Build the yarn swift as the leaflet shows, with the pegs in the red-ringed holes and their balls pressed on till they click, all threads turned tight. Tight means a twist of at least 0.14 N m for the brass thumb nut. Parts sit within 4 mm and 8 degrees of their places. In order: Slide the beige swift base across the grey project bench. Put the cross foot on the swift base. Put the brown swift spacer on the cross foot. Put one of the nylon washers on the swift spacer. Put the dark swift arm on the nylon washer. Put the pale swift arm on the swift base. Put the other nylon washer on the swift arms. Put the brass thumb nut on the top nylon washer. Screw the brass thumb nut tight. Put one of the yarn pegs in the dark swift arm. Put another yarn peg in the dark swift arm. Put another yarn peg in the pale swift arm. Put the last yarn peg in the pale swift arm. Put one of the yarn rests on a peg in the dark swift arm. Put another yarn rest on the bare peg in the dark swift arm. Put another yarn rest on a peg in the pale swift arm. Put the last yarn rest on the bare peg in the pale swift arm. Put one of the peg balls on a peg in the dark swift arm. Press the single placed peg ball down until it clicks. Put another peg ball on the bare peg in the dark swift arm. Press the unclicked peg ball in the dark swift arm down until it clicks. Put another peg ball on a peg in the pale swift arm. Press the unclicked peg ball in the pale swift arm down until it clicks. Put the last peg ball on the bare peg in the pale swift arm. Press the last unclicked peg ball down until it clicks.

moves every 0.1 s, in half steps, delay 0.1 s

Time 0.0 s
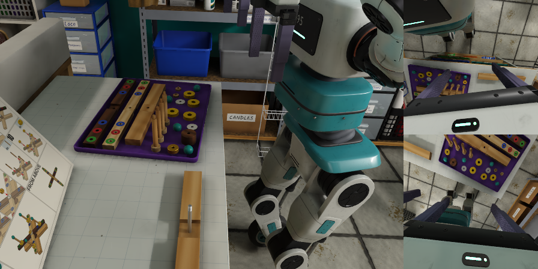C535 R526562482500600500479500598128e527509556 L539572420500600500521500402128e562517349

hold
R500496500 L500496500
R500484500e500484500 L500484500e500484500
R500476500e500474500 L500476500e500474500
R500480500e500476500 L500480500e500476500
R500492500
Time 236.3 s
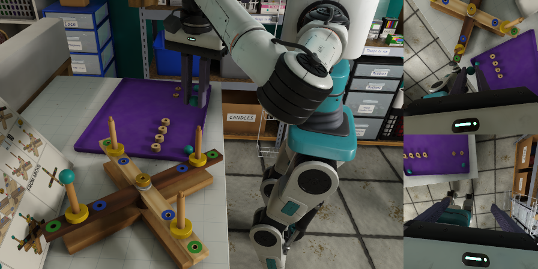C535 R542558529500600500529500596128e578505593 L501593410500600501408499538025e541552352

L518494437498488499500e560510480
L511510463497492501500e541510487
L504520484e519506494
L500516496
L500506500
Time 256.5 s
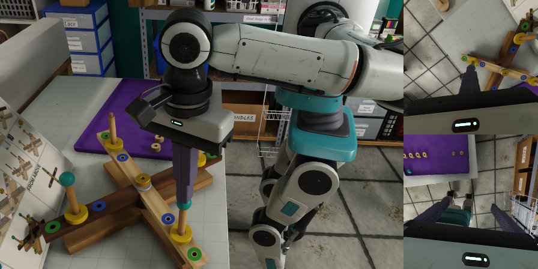C535 R542558529500600500529500596128e578505593 L497599345499600500412500547000e571544347

L494492508
L494488508
L494484506
L497482505
L496480507
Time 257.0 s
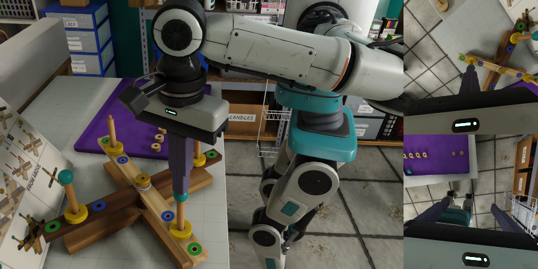C535 R542558529500600500529500596128e578505593 L496595347500600500412500547000e569544347

L494474508e490488502
L492470511500504500500e487482502
L480474530500508500500e478480504
L466484552500514500500e466484505
L457502572500520500500e452498504
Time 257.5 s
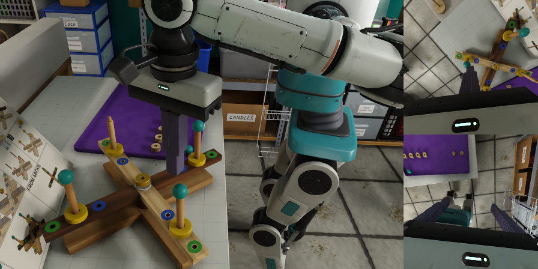C535 R542558529500600500529500596128e578505593 L491588353500600500415500552000e563540348

L457516586500524500537
L461526590500526500500
L468530591502526501500
L477536594502526501500
L486540595502526501500
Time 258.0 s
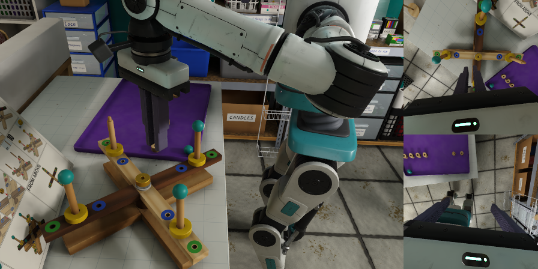C535 R542558529500600500529500596128e578505593 L482595378500600500430500571035e548548349

L494542592500526500500
L503542592500526500500
L512542592502526501500
L520544590502524501500
L528546587501524498500
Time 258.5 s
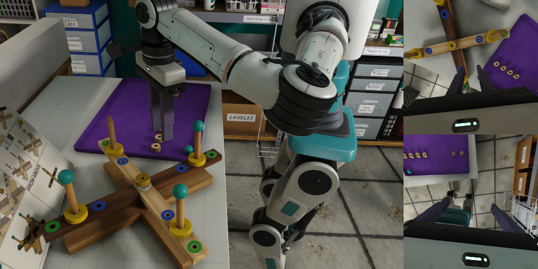C535 R542558529500600500529500596128e578505593 L483606401500600500447500585037e539556352

L532548585501524498500
L538550579502522501500
L542554574502520501500
L540558562501518498500
L532560546501514498500
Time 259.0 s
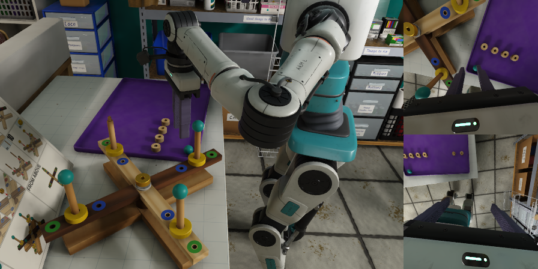C535 R542558529500600500529500596128e578505593 L494622424500600499467501595037e528568359

L518554525
L507540508502502501500
L502522501
L498506499
hold
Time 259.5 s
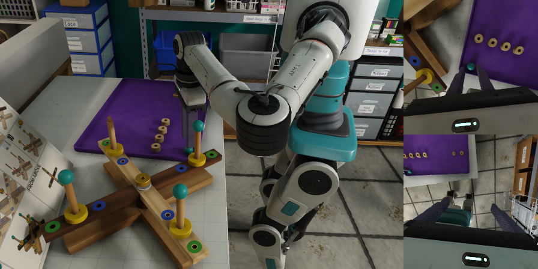C535 R542558529500600500529500596128e578505593 L496631427500600500471500596037e529571360

hold
L500510500
L499522502
L501532503e499500502
L500536500e503502499
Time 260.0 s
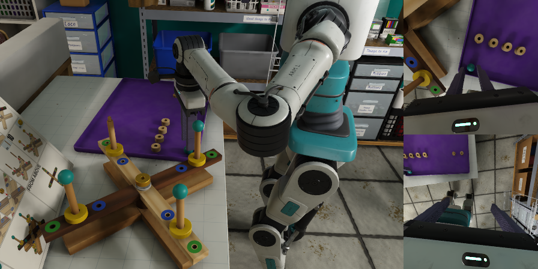C535 R542558529500600500529500596128e578505593 L496635428500600500471500596037e529572360

L498530499
L500524500
hold
L500504500
hold
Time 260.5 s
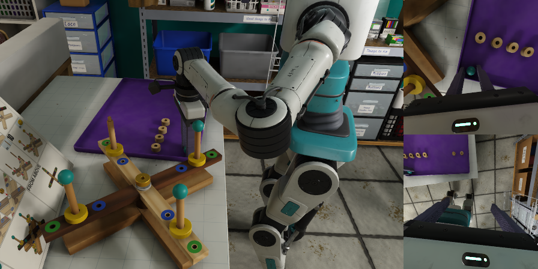C535 R542558529500600500529500596128e578505593 L496640427500600500470500596037e529573360

L500500500500500500463
hold
hold
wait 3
L500492500
L500480500
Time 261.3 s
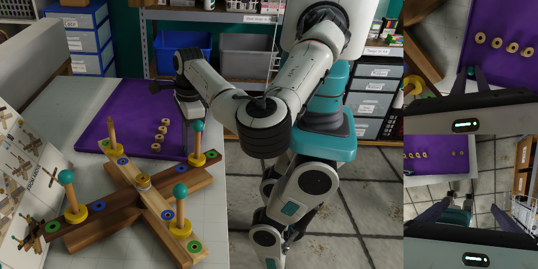C535 R542558529500600500529500596128e578505593 L496640427500600500470500596025e529573360

L495462497
L488444493
L473430486
L458424476
L447422468
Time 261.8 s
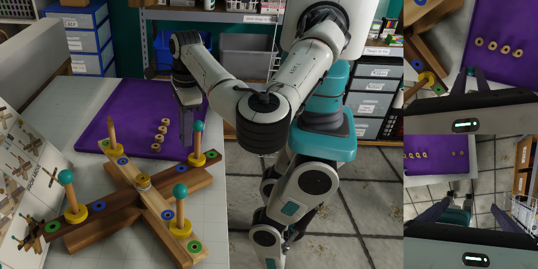C535 R542558529500600500529500596128e578505593 L492626425500600500471500596025e528569360

L441426466
L437430465
L435430464e475478514
L435430464e472460515
L436432462e475456514
